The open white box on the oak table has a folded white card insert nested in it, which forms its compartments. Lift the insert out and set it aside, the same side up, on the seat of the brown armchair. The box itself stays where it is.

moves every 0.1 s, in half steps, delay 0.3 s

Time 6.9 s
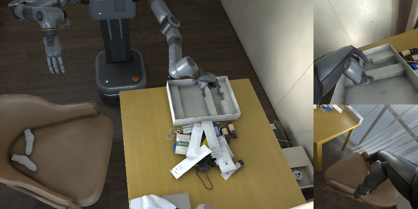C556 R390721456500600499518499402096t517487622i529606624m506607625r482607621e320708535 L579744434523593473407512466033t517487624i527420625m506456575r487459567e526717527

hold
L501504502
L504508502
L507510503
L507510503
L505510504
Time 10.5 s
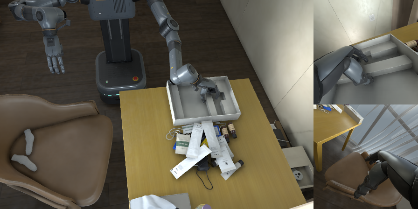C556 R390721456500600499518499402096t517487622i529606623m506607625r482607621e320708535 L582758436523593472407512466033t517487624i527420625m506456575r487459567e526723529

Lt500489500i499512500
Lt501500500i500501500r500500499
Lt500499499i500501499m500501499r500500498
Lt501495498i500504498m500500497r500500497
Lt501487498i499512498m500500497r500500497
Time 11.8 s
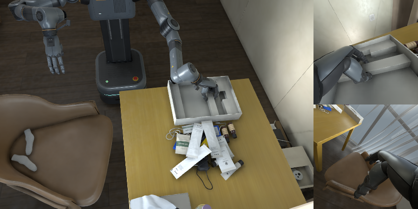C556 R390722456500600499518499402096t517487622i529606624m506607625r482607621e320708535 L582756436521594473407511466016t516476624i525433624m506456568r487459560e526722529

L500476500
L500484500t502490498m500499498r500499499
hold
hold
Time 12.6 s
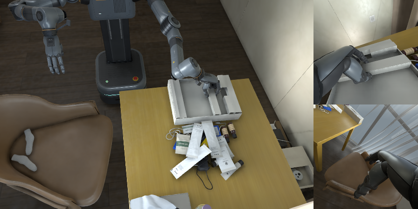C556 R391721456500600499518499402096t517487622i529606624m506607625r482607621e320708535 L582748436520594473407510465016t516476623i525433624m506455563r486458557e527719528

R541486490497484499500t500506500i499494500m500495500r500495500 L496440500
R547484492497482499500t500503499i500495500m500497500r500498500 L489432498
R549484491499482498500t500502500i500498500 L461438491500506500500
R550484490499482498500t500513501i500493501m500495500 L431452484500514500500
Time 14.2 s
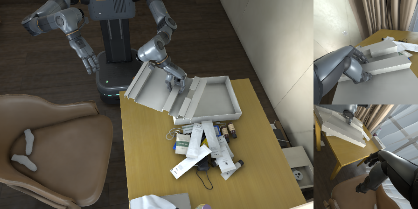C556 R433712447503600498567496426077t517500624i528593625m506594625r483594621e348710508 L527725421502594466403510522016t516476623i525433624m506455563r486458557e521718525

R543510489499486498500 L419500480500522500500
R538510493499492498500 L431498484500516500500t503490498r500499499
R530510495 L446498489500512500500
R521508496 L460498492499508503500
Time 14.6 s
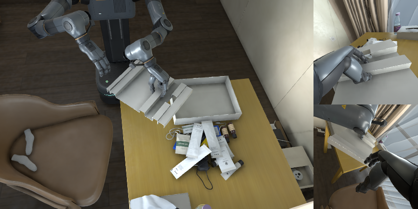C556 R443713445503600497575496434077t517500624i528593625m506594625r483594621e354710504 L509725416496594466408510539016t516476623i525433624m506455563r486458557e516718523

R515506498 L472498494499504503500
R509504499 L483500496500502500500
L493500500
R500500500
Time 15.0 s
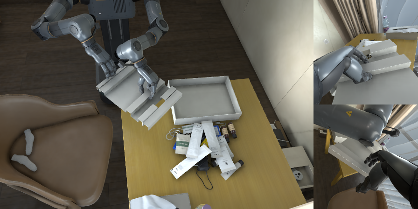C556 R449716444504600497577495436077t517500624i528593625m506594625r483594621e360711502 L497725414492594467412509546016t517476624i525433624m506455563r486457556e509717520

hold
hold
R510500494 L500500500
R521502484497500499500
R528508477496500498500
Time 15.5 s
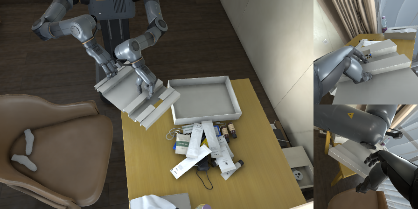C556 R450716444504600497577495436077t517500624i528593625m506594625r483594621e360711502 L496725414493594467412510547016t517476624i525433624m506455563r486457556e508717520

R530516476496500498500
R526530481
R518538487
R510536494
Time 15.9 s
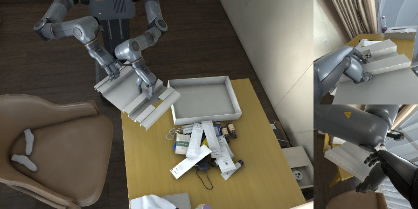C556 R454717440505600495576493436077t517500624i528593625m506594625r483594621e365712501 L496725413493594467412510547016t517476624i525433624m506455563r486457556e508717520

R503530498
R500522500
R500514500
hold
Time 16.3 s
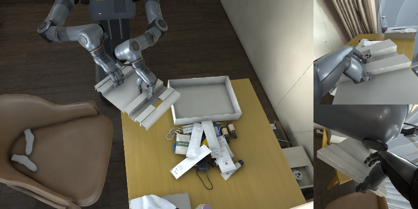C556 R458725437505600495576493436077t517500624i528593625m506594625r483594621e367715501 L496725413493594467412510547016t517476624i525433624m506455563r486457556e508717520

hold
Rt500501500i500497500m500497500r500497500
Rt500507500i499492500m500492500r501492500
Rt500510500i499488500m500488500r501488500
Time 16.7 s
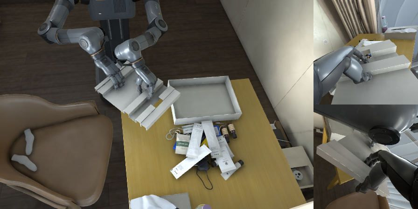C556 R458727437505600494576492436077t517500624i528593625m506594625r483594621e367716501 L496725413493594467412510547016t517476624i525433624m506455563r486457556e508717520

Rt500510500i499488500m500488500r501488500
Rt500509500i500495500m500495500r501494500
Rt500508500i500495500m500495500r500495500
Rt500500499i500498500m500499500r501494500
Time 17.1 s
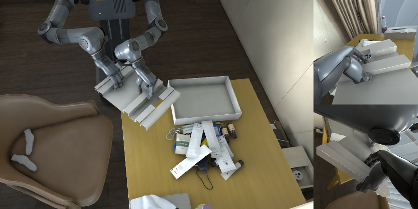C556 R458727437505600494576492436061t517507624i527584625m506584625r484585621e367716501 L496725413493594467412510547016t517476624i525433624m506455563r486457556e508717520

Rt500504500i500495500m500498500
Rt501510499i500494499m500497499r500498500
Ri500494499r500498499
Rt501513498i499492499m500494499r500497499
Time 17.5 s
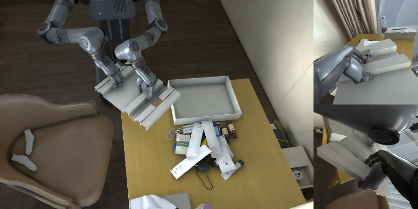C556 R458727437505600494576492436052t517511624i526579625m506579625r485578621e367716501 L496725413493594467412510547016t517477624i525433624m506455563r486457556e508717520

Ri499491499
Rr500498500
Rt500513499r500498500
Ri499492499
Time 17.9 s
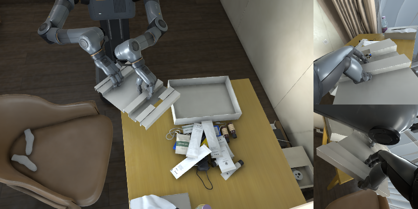C556 R458727437505600494576492436049t517512623i526577624m506577624r485578621e367716501 L496725413493594467412510547016t517477624i525433624m506455563r486457556e508717520

Lt502492499i499506499
Lt501497500i500502500
Lt500501500i500499500
Lt500501500
Lt500501500i500498500
Lt500502500i500497500
Lt500505499i500495500m500500502r500501502
Li501495500m500501505r500502505
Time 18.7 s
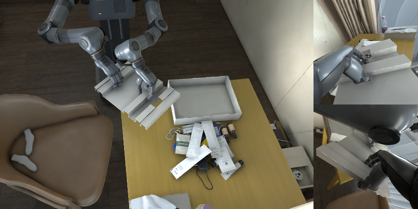C556 R458728437505600495576492436049t517512623i526577624m506577624r485578621e367716501 L496725413493594467412510547019t516479624i525432624m506455563r486457556e508717520

Lt500502500m500500506r500503506
Li500498500m500500506r500502507
L500496500t500502500i500496500m500500506r500501505
R499500503 L500482500m500501505r500500504
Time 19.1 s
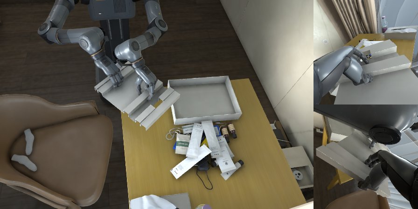C556 R458728437505600495576493436049t516512623i526577625m506577624r485578621e367716501 L496725413493594467412509547026t516483623i526427624m506456568r487459560e508717520

L501466502
L500450504t501501500
R499498498502502499500 L500442507m500500501e501466494
R494492499 L502436518
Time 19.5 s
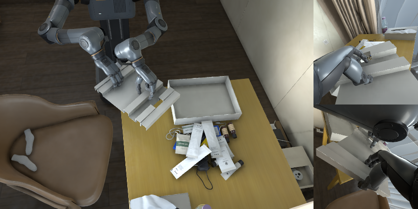C556 R458728437505600495576493436049t516512623i526577625m506577624r485578621e367716501 L496721413492594467412509547029t516485623i526423624m506456574r487460566e508715520

R487488499500502500500 L502438534
R471490495500508500500 L503452553
R455494493500514500500 L506470565
R443498491500518500500e456498513 L505486561
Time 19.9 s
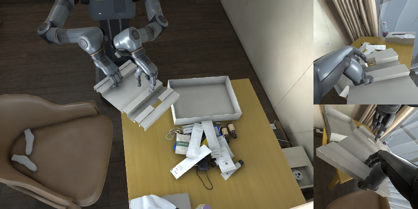C556 R456727437505600496576493435049t516512623i526577625m506577624r485578621e366715501 L497708418493594467412510547030t517485623i526423624m506456575r487460566e510709519

R436500493499524498500t502514499i500493499 L503496550
R435502494500530500500 L502500534
R437502495500534500500 L499500522
R445504495500536500500 L500500512
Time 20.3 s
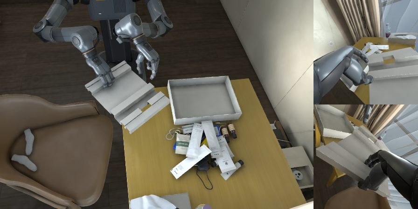C556 R445726435505600495565493425049t516512623i526577625m506577624r485578621e358715504 L498703430493594466412510547030t517485623i526423624m506456575r487460566e517714522

R449508494500536500500
R452512492500534500500
R456518490498534501500
R459526488498536501500
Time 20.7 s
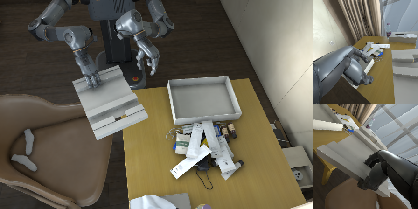C556 R433727434503600494546493411049t517512624i526577625m506577624r485577621e352716506 L498703433493594467412510547030t517485623i526423624m506456575r487460566e518716523

R461530487500536500500
R459542483500534500500
R458554479498534501500
R456568476498534501500
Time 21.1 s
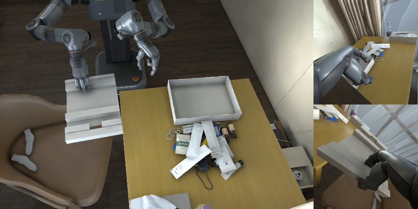C556 R422733431502600494517493402049t517512624i526577625m506577624r485577621e348719509 L498703433493594467412510547030t517485623i526423624m506456575r487460566e518716523

R455580474500530500500e495522510
R459590476500524500500
R463592479498520501500
R468596483498516501500
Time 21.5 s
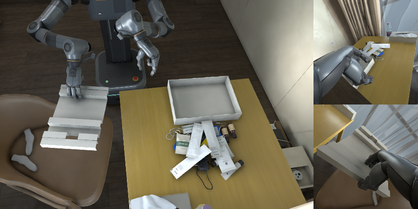C556 R412748426500600494492494401049t517512624i526577625m506577624r485577621e347724512 L498703433493594467412510547030t517485623i526423624m506456575r487460566e518716523

R472598485500512500500
R475600487500508500500
R482600490498506501500e507530512
R484602493498504501500t500513498e509528511
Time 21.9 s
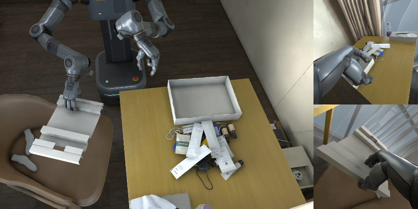C556 R406766422499600494480494402049t517512624i526577625m506577624r485577621e347730514 L498703433493594467412510547030t517485623i526423624m506456575r487460566e518716523

R487600494497504499500e515532512
R491602496e521536511
R493602497e525536510
R494602499e530534507
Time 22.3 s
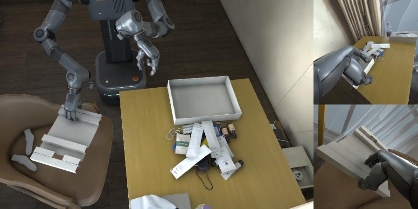C556 R401792419498600494475494403049t517512623i526577625m506577624r485577621e350739517 L498703433493594467412510547030t517485623i526423624m506456575r487460566e518716523

R498602501e536534505
R501592502e538530504
R501580502
R500564500
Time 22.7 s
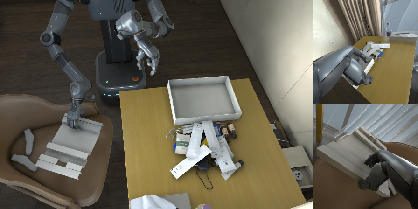C556 R400812419498600494475494404049t517512623i526577625m506577624r485577621e354744518 L498703433493594467412510547030t517485623i526423624m506456575r487460566e518716523

R500554500
R500540500
R500528500
R500518500
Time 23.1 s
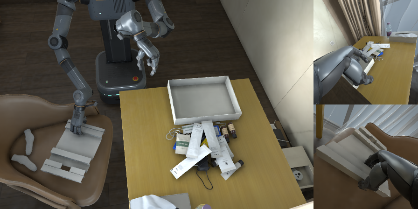C556 R400831419498600494475493404049t517512623i526577625m506577624r485577621e365751519 L498703433493594467412510547030t517485623i526423624m506456575r487460566e518716523

R500512500
hold
hold
hold
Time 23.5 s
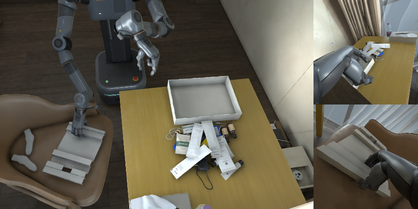C556 R400835419498600493475493404049t517512623i526577625m506577624r485577621e368752520 L498703433493594467412510547030t517485623i526423624m506456575r487460566e518716523

hold
R500500500
R500504500
R500508500
R500510500
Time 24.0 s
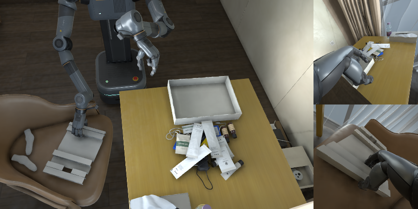C556 R400836419498600493474493404049t517512623i526577625m506577624r485577621e369752520 L498703433493594467412510547030t517485623i526423624m506456575r487460566e518716523

R500510500
R500508500
R500508500
R500510500
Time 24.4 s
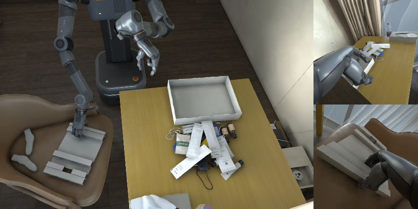C556 R400838419498600493475493404049t517512623i526577625m506577624r485577621e370753520 L498703433493594467412510547030t517485623i526423624m506456575r487460566e518716523

R500510500
R500500500
hold
hold
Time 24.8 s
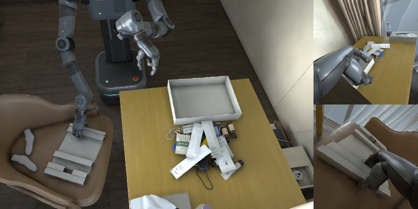C556 R400839419499600493475493404049t516511623i526576625m506577624r485577621e373753520 L498703434493594467412510547030t517485623i526423624m506456575r487460566e518716523

hold
hold
hold
R501500502t501509500i500495500m500497500
Rt500503500i500499500m500499500r500499500
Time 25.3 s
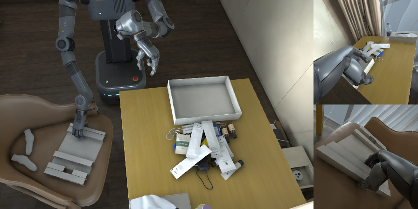C556 R400839419498600493474493404049t516512623i526576625m506577624r485578621e373753520 L498703433493594467412510547030t517485623i526423624m506456575r487460566e518716523

Rt500499500i500501500m500501500r500501500
R500500500t500499500i500501500m500501500r500502500
Rt500498500i500502500m500502500r500503500
Rt500497500i500502500m500503500r500503500
Rt500494500i501508500m500507500r499507500
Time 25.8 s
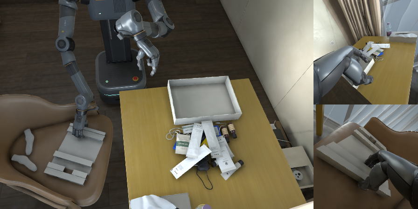C556 R400839419498600493474493404051t517511623i526578625m506578625r485578621e372753520 L498703433493594467412510547030t517485623i526423624m506456575r487460566e518716523

Rt500493500m500507500
hold
Rr500502500
R500498500t501495501i500503500m500504500r500504500
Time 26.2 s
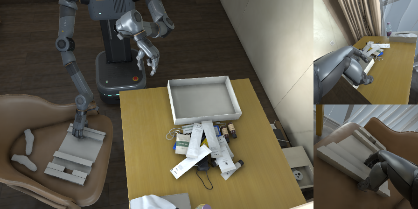C556 R400839419498600493474493404062t516506623i527585625m506584625r484585621e372753520 L498703433493594467412510547030t517485623i526423624m506456575r487460566e518716523

R500486500i500503500
R500470500t500499501i500503500
R498450501t500503500
R499432503t500504500
R499414506
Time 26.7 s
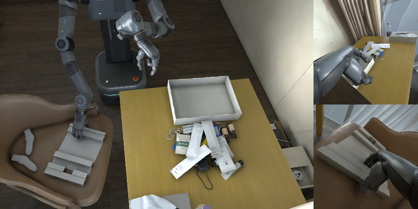C556 R400838419499600493475493404072t517500624i527588625m506589625r484589621e371753520 L498703433493594467412510547030t517485623i526423624m506456575r487460566e518716523

R499404510e442470499
R498400515e442466499
R497402518
R498420523503500501500
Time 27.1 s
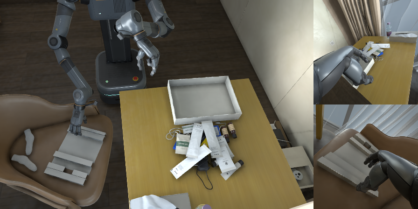C556 R400821420498600493474493404070t517503624i527590625m506590625r484590621e357748521 L498703433493594467412510547030t517485623i526423624m506456575r487460566e518716523

R498440520
R498460515
R499474510
R499488506
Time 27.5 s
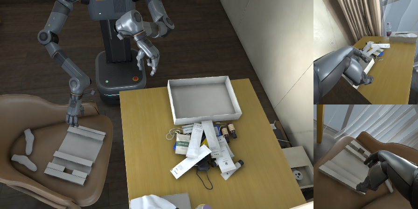C556 R399803424498600493475493404070t517503624i527590625m506590625r484590621e349744521 L498703433493594467412510547030t517485623i526423624m506456575r487460566e518716523

hold
hold
hold
hold
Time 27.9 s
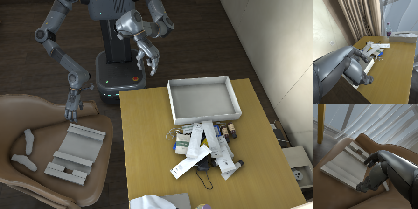C556 R399797426498600493475493404070t517503624i527590625m506590625r484590621e346742522 L498703433493594467412510547030t517485623i526423624m506456575r487460566e518716523

hold
hold
hold
hold
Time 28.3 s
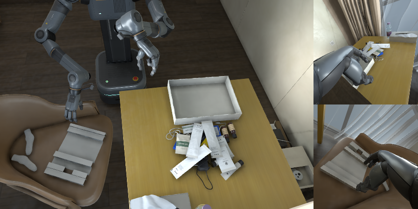C556 R399797426498600494475493404070t517503624i527590625m506590625r484590621e346742522 L498703433493594467412510547030t517485623i526423624m506456575r487460566e518716523

hold
hold
hold
hold
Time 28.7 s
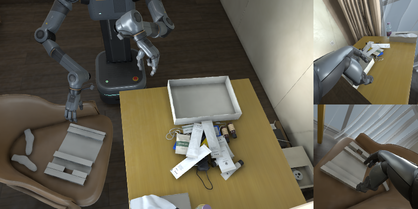C556 R399797426498600494475493404070t517503624i527590625m506590625r484590621e346742522 L498703433493594467412510547030t517485623i526423624m506456575r487460566e518716523

done
